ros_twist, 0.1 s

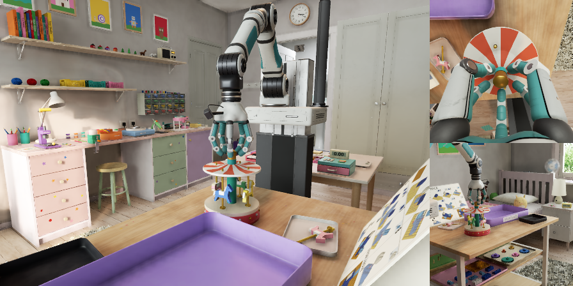R 631 118 209, 0 0 -100, -88 -47 0, 45, tips 0 -31 147, 29 -9 146, 18 25 146, -18 25 146, -29 -9 146. Base. Camera 1311 545 362, -80 -58 -16, -58 81 -1

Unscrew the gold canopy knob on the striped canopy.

twist: {linear: {x: 0.000, y: 0.000, z: 0.000}, angular: {x: 0.00, y: 0.00, z: 0.00}}
gripper: {position: 0.044}
thumb: {thumb_x: 0.000, thumb_y: 0.015, thumb_z: 0.003}
index: {index_x: -0.019, index_y: 0.013, index_z: -0.001}
middle: {middle_x: -0.006, middle_y: -0.012, middle_z: -0.001}
ring: {ring_x: 0.006, ring_y: -0.012, ring_z: -0.001}
little: {little_x: 0.017, little_y: 0.004, little_z: 0.000}
cmd_vel: {linear: {x: 0.000, y: 0.000}, angular: {z: 0.00}}
